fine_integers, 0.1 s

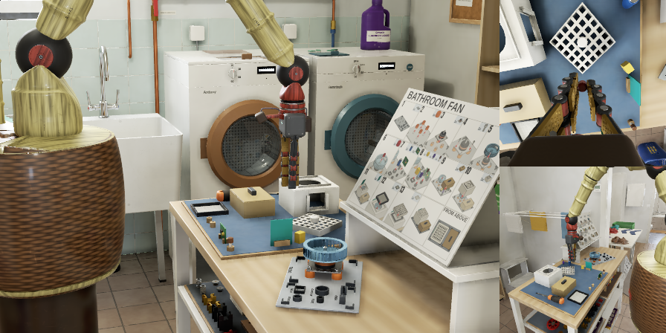R 553 -293 140, 1 1 -100, -50 -87 -1, 13. Base. Camera -640 -1631 616, 60 76 -24, 78 -62 0
55315,-29287,13998,-30260,8073,-55,1338,0,0,0

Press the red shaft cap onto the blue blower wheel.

52698,-34427,13603,-30342,8102,-60,722,3,-3,-1
